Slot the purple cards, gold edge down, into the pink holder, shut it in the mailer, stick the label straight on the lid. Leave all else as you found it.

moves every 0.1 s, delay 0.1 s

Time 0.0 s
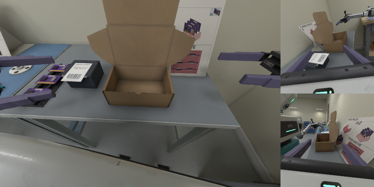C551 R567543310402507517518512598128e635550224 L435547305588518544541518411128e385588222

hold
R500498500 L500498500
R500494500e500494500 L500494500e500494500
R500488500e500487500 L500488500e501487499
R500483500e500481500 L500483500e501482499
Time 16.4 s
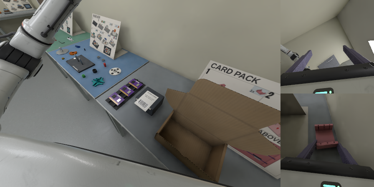C551 R649618316460569560583500556083e635552215 L521476301577468444452414483128e412540310

L512553500545496511500e505467500
L505551510542497512500
L498547518539499513500
L493541524535500514500
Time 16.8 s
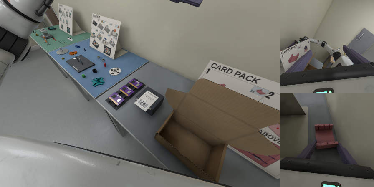C551 R649618316460569560583500556083e635552216 L525499303580521444466439428128e414526310

L488536528532500514500
L484530530528500514500e501475494
L481524529524500514500
L479518528521500514500
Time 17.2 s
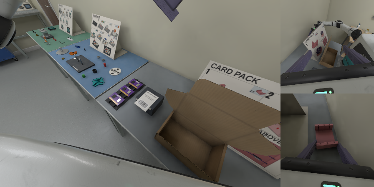C551 R649619316460569560583500556083e635552215 L519514316572559463475472407128e416516308

L479513526518500513500
L480509523515499511500
L481506520512499510500
L483504516510500508500
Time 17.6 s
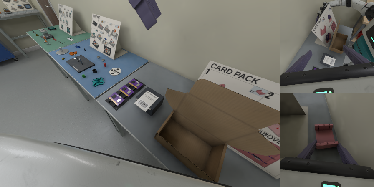C551 R649619316460569560583500556083e635552216 L510520327559578481479492402128e417509306

L488502511507500506500
L492501508504499505500
L496500504
L499500501501500501500
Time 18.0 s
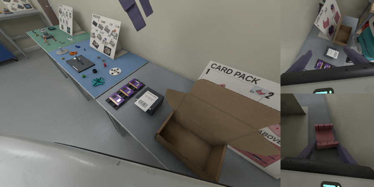C551 R649619316460569560583500556083e635552216 L505520331552585489480499402128e417505305

hold
hold
R503489495 L500500500500500500480
R508478490
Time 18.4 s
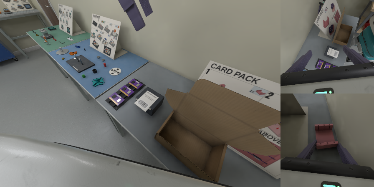C551 R649618315460569560583500556083e635552215 L505520331552585489480500402128e417505305

R515472482
R520470475
R523470472
R523470473
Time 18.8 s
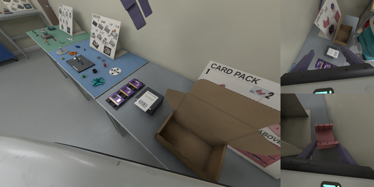C551 R657606306460569560583500556083e636546210 L505520331552585489480500402108e417505305

R520467477
R517465481
R512462488
R506458495
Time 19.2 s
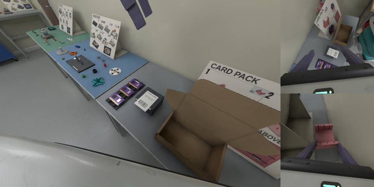C551 R665591297460569560583500556083e636540206 L505520331552585489480500402108e417505305

R500454503
R496452508
R493451511
R491452512500499500500
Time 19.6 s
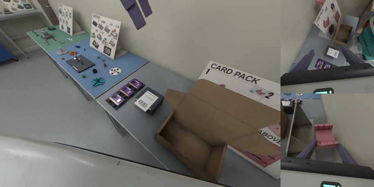C551 R665570298460570560583500556083e637539209 L505520331552585489480500402108e417505305

R485456511
R478460510501498500500
R471465509501497500500
R464470508501496501500 L500500499
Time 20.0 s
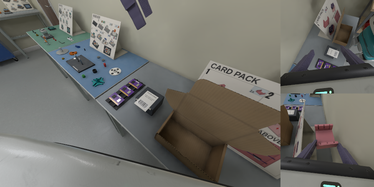C551 R657551303459570559582499557083e637538216 L505520331552585489480500402108e417505305

R455476507500495501500
R448480506500494501500
R443484505501493501500
R441487505501492501500
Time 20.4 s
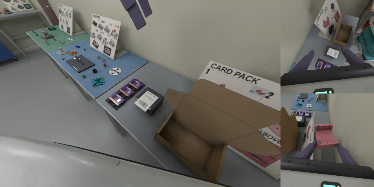C551 R636541306455570555577500563083e637537215 L505520331552585489480500402108e417505305

R440488505500492501500
R439489507500493501500
R439490509501493501500
R439491510501493502500e499501520
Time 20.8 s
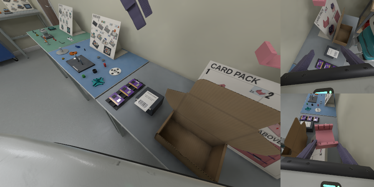C551 R610536308450570550570499571083e637538217 L505520331552585489480500402108e417505305

R440492511500493502500e497501528
R440493512500493501500e495501534
R440495514500493501500e493500536
R440496515501493501500e489500540
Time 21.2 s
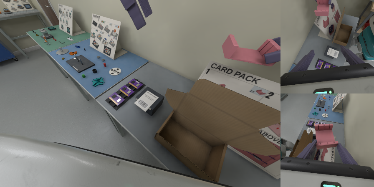C551 R583533313444570545563500578083e635538229 L505520331552585489480500402108e417505305

R440496515501493501500e487500540
R441496515501493501500
R441496515501494500500
R441496515500494500500
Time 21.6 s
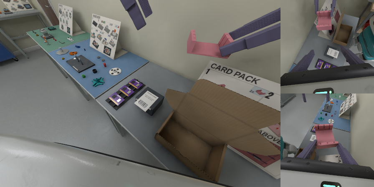C551 R556532320440570539554500584083e629538247 L505520331552585489480500402108e417505305

R440496515500493501500
R445496514501494501500
R467497508501497501500
R490498502
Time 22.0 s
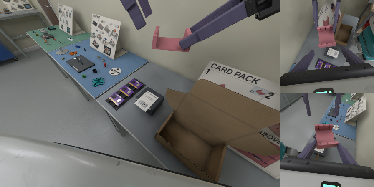C551 R532530325437570533546500589083e617534265 L505520331552585489480500402108e418505304

R501499500
hold
hold
hold
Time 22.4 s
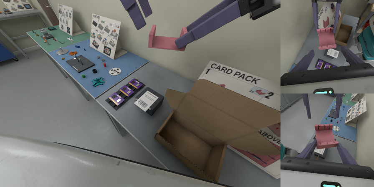C551 R531530326436569533546500589083e616534267 L505520331552585489480500402108e417505305

L500500500 B499500497
B498500487
B496500473
B495500459
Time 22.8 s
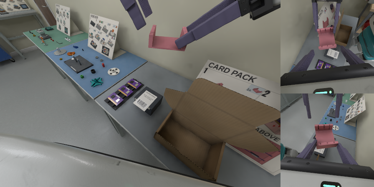C551 R531530326436569533546500589083e615534268 L505520331552585489480500402108e417505304

R502500499 L502500499 B493500448
B491501439
B490501432
R500499499 B490501429
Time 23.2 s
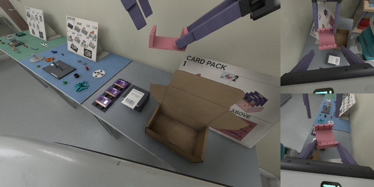C551 R531530326436569533546500589083e615534270 L505521331552585489480500402108e415505303

L501500500 B490500428
B490500430
B491501435
B492501443
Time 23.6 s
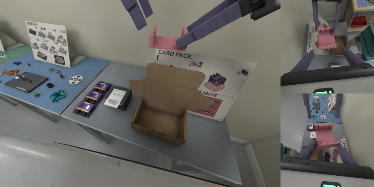C551 R531530326436569533546500589083e614534270 L505521331551585489480500402108e415505303

B493500453
L499500500 B495500465
L499500500 B497500479
R498500501
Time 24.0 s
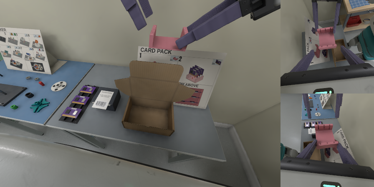C551 R531530326436569533546500589083e615534268 L505521331551585489480500402108e417505304

L497500501
hold
hold
hold
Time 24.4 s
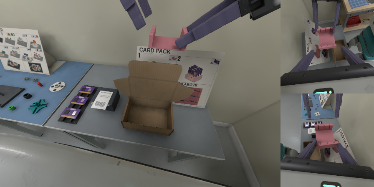C551 R531530326436569533546500589083e616534266 L504520331552585489480500402108e417505305

hold
hold
L506509497
L513518495
L514521496
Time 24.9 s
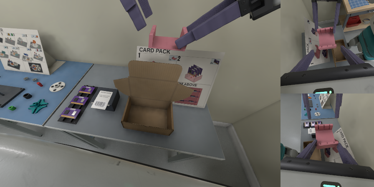C551 R531530326436569533546500589083e616534266 L506522331552585489480500402108e417506305

L513520497
L510516497
L507511498
hold
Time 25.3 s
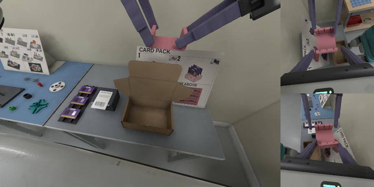C551 R531530326436569533546500589083e616534266 L511530329551585489480500402108e418509306

hold
L500500500500500499466
hold
L500500500500500500500
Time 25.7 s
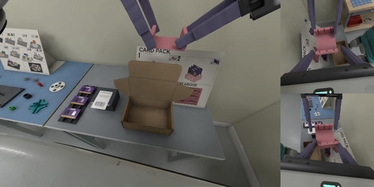C551 R531530326436569533546500589083e616534266 L512532329552585489480500402108e417510307

hold
hold
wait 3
R500500500500500500525
hold
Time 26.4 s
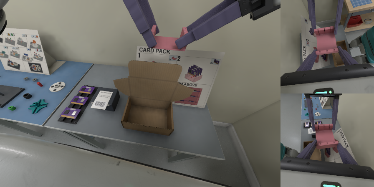C551 R531530326436569533546500589083e616534266 L512532329552585490480500402084e417510307

hold
hold
hold
hold
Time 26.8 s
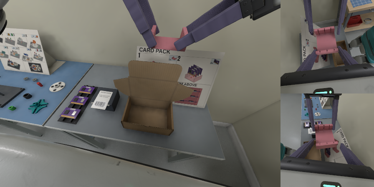C551 R531530326436569533546500589108e616534266 L512532329552585489480500402084e418510307

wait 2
R508495497
R522486491
R537488486 L487501504500494500500
R548502485 L465502511500482500500
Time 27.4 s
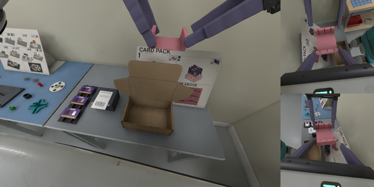C551 R538527323436569533546500589108e618533264 L511532329552585490481500402084e418510307

R552514485 L450503517500474500500
R553519485499500499500 L445504518500472500500
R552524485499499497500 L449508519500472500500e458506474
R547529486498498496500 L453513520500472500500e465506475
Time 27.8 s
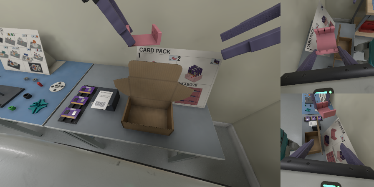C551 R561533317436570533546500589108e628538249 L490534337552584511520501402084e399513299

R540535487496497494496 L458519521499472500500
R533541487495496491500 L462525523499472500500
R528546487495495488492 L467532524500472501500
R525549487494494487500 L472537525500471501500
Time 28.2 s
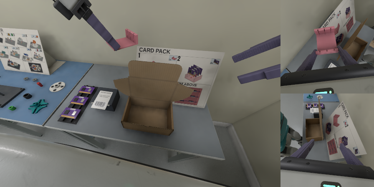C551 R578549311443577526541500591100e633543237 L472544346543585532560500420084e386517289

R519539490495496490500 L476541525500471500500
R508518495 L479545526500472500500
L481548526500472500500
L483550526501472500500e506509509
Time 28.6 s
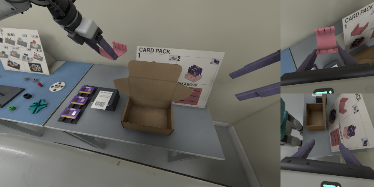C551 R584562307450585520537500593100e634545232 L461563358525585546588500453084e383523287

L484550524501472500500e510506512
L485550523500471500500
R500500500 L486551520500471500500
L487551518501472500500
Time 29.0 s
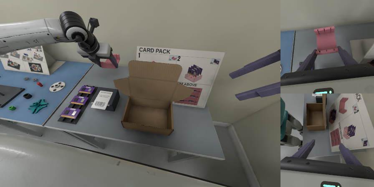C551 R584562307451585520537500593100e634545232 L454585368502585552600500496084e387526293

L489550515501473500500
L491550511500473500500
L494547507500479501500
L498543504500489501500e518516511
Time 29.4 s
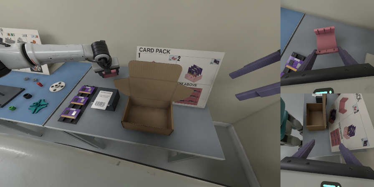C551 R584562307451585520537500593100e634545232 L449608374481585549593500536084e398534302

L499532501501496500500e509510505
L500519500e504507502
L500510500500500500524
L500503500
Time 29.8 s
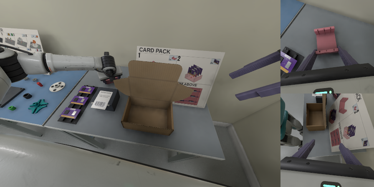C551 R584562307451585520537500593100e634545232 L449620375478584549591500542084e403540305

hold
hold
hold
hold
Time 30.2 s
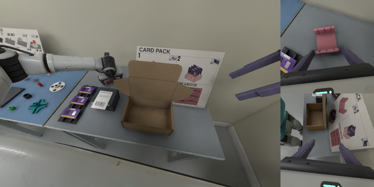C551 R584562307450585520537500593100e634545232 L449621375477585548591500542108e403540305

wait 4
R500500501
hold
hold
hold
L500484499
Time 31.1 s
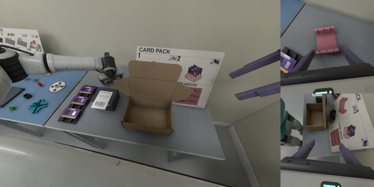C551 R584562308450585520537500593100e634545233 L449620375477585548591501542108e403540305

L499469496498500499500
L490471492493504498500
L479482489488508498500
L469491486482511498500
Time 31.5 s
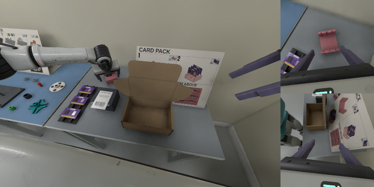C551 R584562308450585520537500593100e634545233 L446610372481588543593502538108e399536303

L464498484478513497500
L462501484476514496500
L463502484476515497500
L464502485476515497500
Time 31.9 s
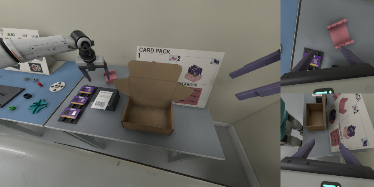C551 R584562308450585520537500593100e634545233 L432609366490598519598506520108e391534297

L465502486476515497500
L467502486476515497500
L470502487478514497500
L482501492487509498500
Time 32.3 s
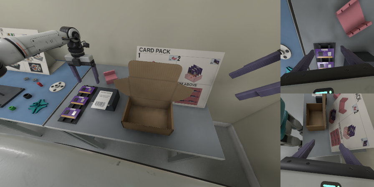C551 R584562308451585520537500593100e634545233 L415610359497598480600502492108e395535300

L494500498
hold
hold
L500513497500501501500
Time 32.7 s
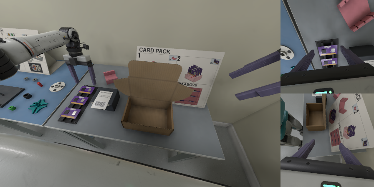C551 R584562308451585520537500593100e634545233 L412610358497596473599500487108e399536303

L501524494500503500500
L501523494
L500514496
L500507498
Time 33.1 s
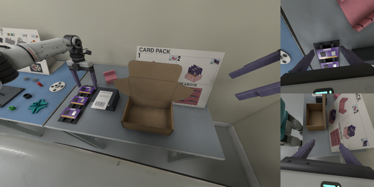C551 R584562308450585520537500593100e634545233 L413618355496596473599500484108e398539302

hold
hold
L500500500500500500477
hold
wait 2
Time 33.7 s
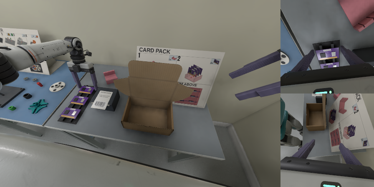C551 R584562308450585520537500593100e634545233 L412619355496596473599500484108e397540302

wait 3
L500500500500500500492
hold
hold
L502487501501501499500
L505475504502502497500
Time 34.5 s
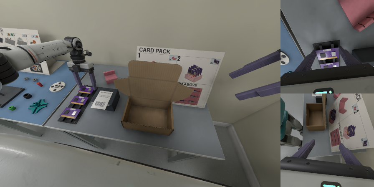C551 R584562308450585520537500593100e634545233 L412619355496596473599500484091e397540302

L513476510507506491500
L520484515511510484500
L524487518514512480500
L525489519515513478500
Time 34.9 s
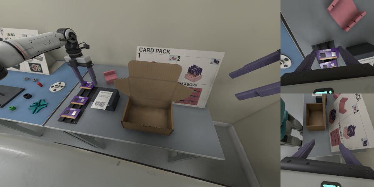C551 R584562308450585520537500593100e634545233 L418610359507598483596489475091e393537299

L525489518516514478500
L523489517517513478500
L522489516517512478500
L521489516518512479500
